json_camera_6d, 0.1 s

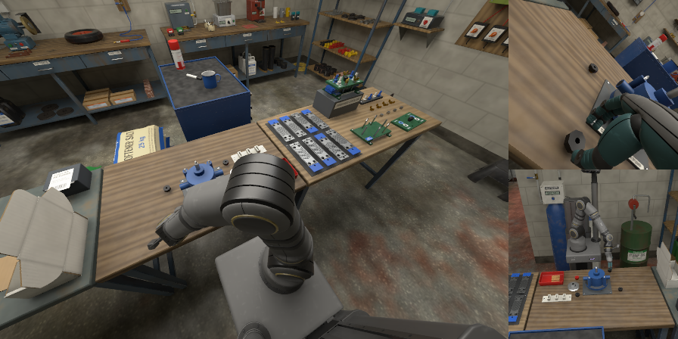R -253 195 630, 0 63 78, -37 -72 59, 40, tips 13 13 104, 20 66 105, 6 66 105. Base. Camera 660, 0 -63 -78
{"arm": {"position": [-0.253, 0.195, 0.630], "rotation": [-0.928, 0.290, -0.234, -0.373, -0.719, 0.586], "gripper": 0.040, "thumb": [0.013, 0.013, 0.104], "index": [0.020, 0.066, 0.105], "middle": [0.006, 0.066, 0.105]}, "base": [0.000, 0.000, 0.000]}

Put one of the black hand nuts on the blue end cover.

{"arm": {"position": [-0.253, 0.209, 0.647], "rotation": [-0.927, 0.291, -0.236, -0.375, -0.719, 0.586], "gripper": 0.039, "thumb": [0.013, 0.015, 0.104], "index": [0.020, 0.065, 0.105], "middle": [0.006, 0.065, 0.105]}, "base": [0.000, 0.000, 0.000]}
